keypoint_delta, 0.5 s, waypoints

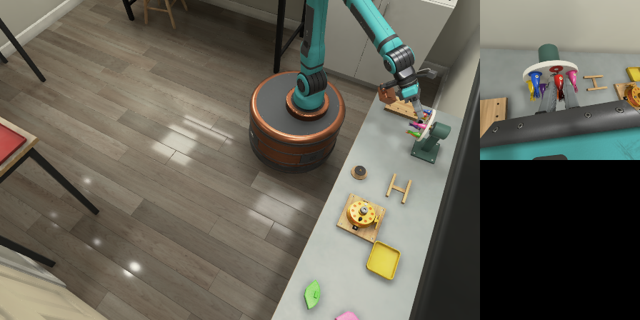R 655 967 790, 46 65 -60, -45 -41 -79, 15. Base. Camera 1952, -3 85 52, 100 3 0

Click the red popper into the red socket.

R514501494496492488509504511 B500500500
